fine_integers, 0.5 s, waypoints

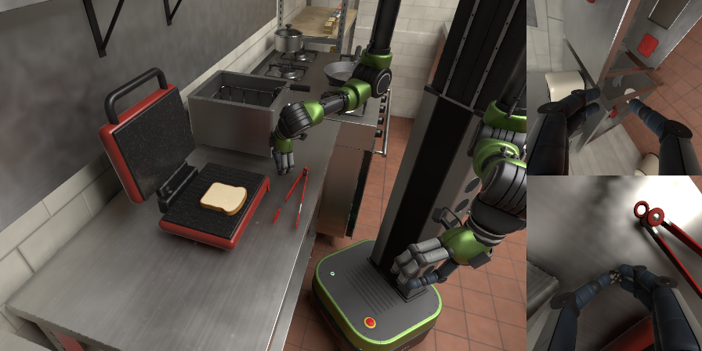R 416 -209 20, 0 0 -100, 1 100 0, 11, tips 0 -13 145, 12 15 147, -12 15 147. L 458 361 164, 72 -21 -67, -64 19 -75, 40, tips 0 29 146, 12 -27 147, -12 -28 147. Camera 871 575 703, -35 -70 -62, -90 44 1
41593,-20891,1962,-128,-31399,49,1127,0,-1330,14542,1151,1509,14679,-1152,1506,14679,45806,36096,16377,-14949,19915,-8886,3963,0,2909,14562,1152,-2750,14667,-1152,-2779,14670

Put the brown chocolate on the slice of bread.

41576,-20912,6670,-128,-31403,52,0,0,-855,14389,1152,1017,14468,-1151,1014,14467,45806,36088,16382,-14951,19914,-8889,3987,0,2865,14561,1151,-2764,14663,-1152,-2761,14664
